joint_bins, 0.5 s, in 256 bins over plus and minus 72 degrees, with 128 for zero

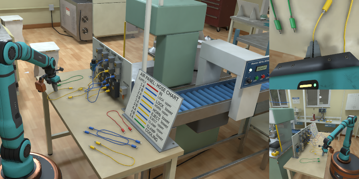R joints -33 -5 126 -7 47 -152, 525 274 15, 22 4 -97, 17 -99 0, 2. Camera -533 -1411 984, 68 59 -44, 68 -73 5

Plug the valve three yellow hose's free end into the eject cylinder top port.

128 128 128 128 128 128 37
